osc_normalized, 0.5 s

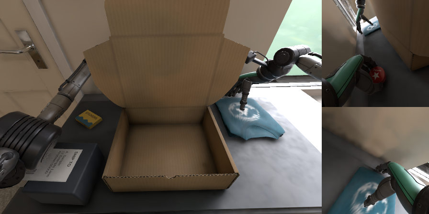R 666 -260 840, -19 19 -96, 98 9 -17, 96, tips 15 -12 123, 21 106 124, 4 106 125, -13 107 122, -28 104 102. L 644 140 824, -21 -7 -98, -17 99 -4, 50, tips 15 -15 124, 21 -80 126, 4 -79 125, -13 -72 122, -27 -74 109. Base. Camera 208 6 1185, 76 6 -65, 6 -100 -2

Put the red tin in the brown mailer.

[-0.235, -0.019, -0.003, 0.000, 0.000, 0.000, -1.00, 0.000, 0.000, 0.000, 0.000, 0.000, 0.000, 0.000, 0.000, 0.000, 0.000, 0.000, 0.000, 0.000, 0.000, 0.000, -0.003, 0.156, 0.189, -0.001, 0.001, 0.020, 0.27, 0.008, -0.079, -0.041, -0.001, 0.046, -0.016, 0.004, 0.016, -0.006, 0.003, 0.007, 0.000, 0.000, 0.000, 0.000, 0.000, 0.000, 0.000]
